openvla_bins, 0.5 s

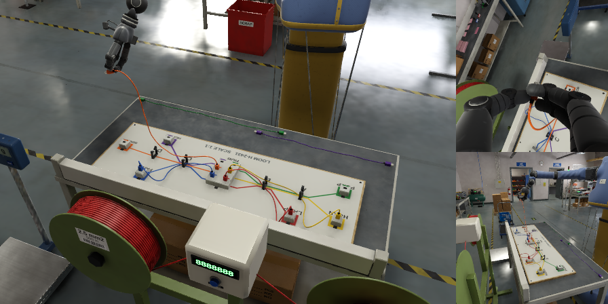R -442 -310 1520, -42 88 21, 2 -22 98, 0, tips 0 -14 161, 15 0 157, -15 16 162. Base. Camera 1184, 0 -76 -64

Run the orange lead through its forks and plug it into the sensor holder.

131 140 134 128 128 128 0 128 128 128 128 128 128 128 128 128 128 128 128
